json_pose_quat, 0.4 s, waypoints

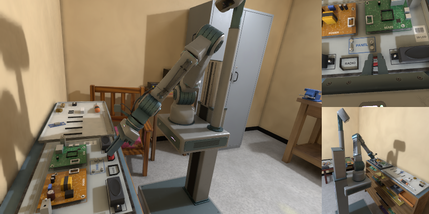R 508 283 52, 62 0 -78, 0 -100 0, 9. Base. Camera 575 871 417, -38 -88 -30, -93 37 9
{"arm": {"position": [0.508, 0.283, 0.052], "rotation": [0.001, -0.944, 0.000, -0.331], "gripper": 0.009}, "base": [0.000, 0.000, 0.000]}

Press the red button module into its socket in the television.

{"arm": {"position": [0.506, 0.281, 0.067], "rotation": [-0.001, -0.945, -0.001, -0.326], "gripper": 0.010}, "base": [0.000, 0.000, -0.001]}
